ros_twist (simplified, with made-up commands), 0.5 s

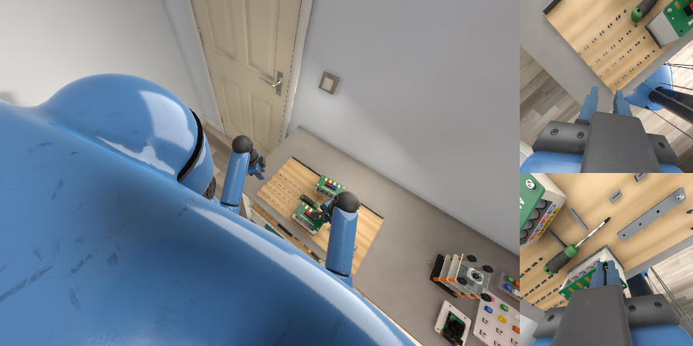R 415 -50 95, 0 0 -100, -43 -90 0, 8. L 377 293 155, 20 -26 -95, -78 -62 0, 30. Base. Camera 79 43 874, 36 32 -88, 66 -75 0

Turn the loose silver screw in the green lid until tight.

right_twist: {linear: {x: 0.000, y: 0.000, z: 0.000}, angular: {x: 0.00, y: 0.00, z: -1.99}}
right_gripper: {position: 0.000}
left_twist: {linear: {x: 0.000, y: 0.000, z: 0.000}, angular: {x: 0.00, y: 0.00, z: 0.00}}
left_gripper: {position: 0.030}
cmd_vel: {linear: {x: 0.000, y: 0.000}, angular: {z: 0.000}}
